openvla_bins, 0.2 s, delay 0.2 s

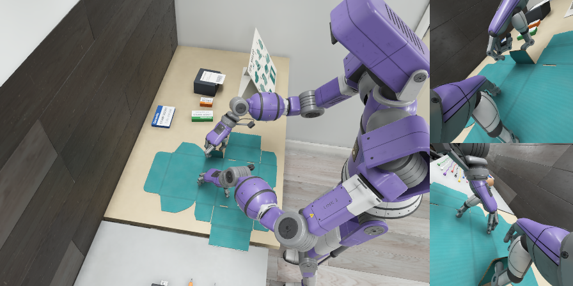R 0 46 1390, -15 73 67, -73 38 -57, 30, tips 15 16 107, 16 78 108, 6 44 74, -10 40 66. L 3 177 1336, -3 65 76, 77 50 -40, 96, tips 19 9 123, 21 -106 124, 6 -107 126, -13 -107 122. Base. Camera 1147, 1 -65 -76

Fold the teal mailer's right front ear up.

160 120 135 128 128 128 79 128 128 128 128 128 128 128 128 128 128 128 128 161 133 124 128 128 128 255 127 129 128 128 128 128 127 128 128 128 128 128 128 128 128
